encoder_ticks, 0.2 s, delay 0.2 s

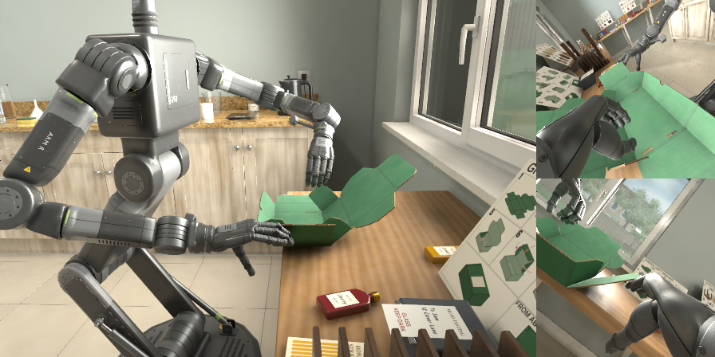R joints -28 37 -15 113 -107 -8 132, 353 -213 801, 63 23 -74, 70 25 67, 96, tips 15 -12 123, 21 104 125, 4 106 125, -13 107 121, -27 102 103. L joints 60 47 -76 92 110 -59 -54, 412 129 873, -15 -12 -98, -7 99 -11, 29, tips 15 -25 124, 21 -68 125, 4 -69 125, -12 -69 122, -28 -72 109. Torso joints 338. Base. Camera 525 -955 1216, -21 93 -29, 98 21 -3
1726,2464,1883,3335,831,1956,3549,96,15,-12,123,21,104,125,4,106,125,-13,107,121,-27,102,103,2735,2580,1179,3090,3296,1379,1430,29,15,-25,124,21,-68,125,4,-69,125,-12,-69,122,-28,-72,109,338,0,0,2048

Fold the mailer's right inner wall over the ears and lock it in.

1726,2463,1882,3334,831,1956,3549,96,15,-12,123,21,105,125,4,106,125,-13,107,121,-28,104,102,2725,2479,1226,2785,3450,1131,1153,29,15,-25,125,21,-68,125,4,-69,125,-12,-70,122,-28,-72,109,338,0,0,2048
